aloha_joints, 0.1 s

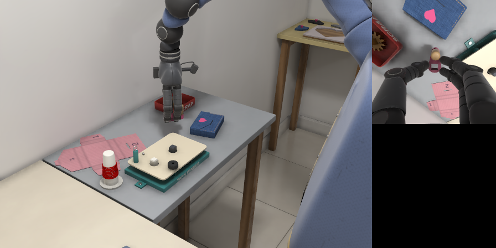R joints 132 22 -124 118 -59 25 46, 657 -62 70, 1 -1 -100, -71 70 -2, 24, tips 0 -23 176, 15 23 178, -15 24 178. Torso joints 442. Camera -21 822 653, 50 -71 -49, -82 -58 1
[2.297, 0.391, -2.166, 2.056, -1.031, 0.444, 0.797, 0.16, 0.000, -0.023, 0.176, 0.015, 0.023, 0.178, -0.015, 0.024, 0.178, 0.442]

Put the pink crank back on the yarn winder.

[2.315, 0.343, -2.126, 2.091, -1.009, 0.464, 0.641, 0.06, 0.000, -0.011, 0.172, 0.015, 0.014, 0.175, -0.015, 0.015, 0.175, 0.443]
